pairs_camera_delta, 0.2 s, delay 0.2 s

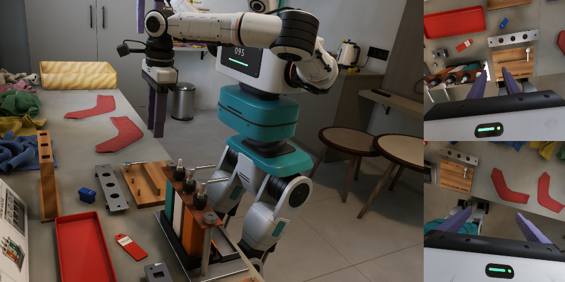R -217 -370 1214, -10 91 40, -54 -39 75, 128. L -145 -31 907, -12 91 40, -43 -41 81, 44. Base. Camera 1362, 10 -91 -40

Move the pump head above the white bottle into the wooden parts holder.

R: position x=+0 y=+0 z=+0 rotation rx=+0.1 ry=+0.0 rz=+0.1 | L: position x=+71 y=+30 z=-98 rotation rx=-0.1 ry=+0.2 rz=-0.5 | base forward=+0 left=+0 turn_left=+0.0
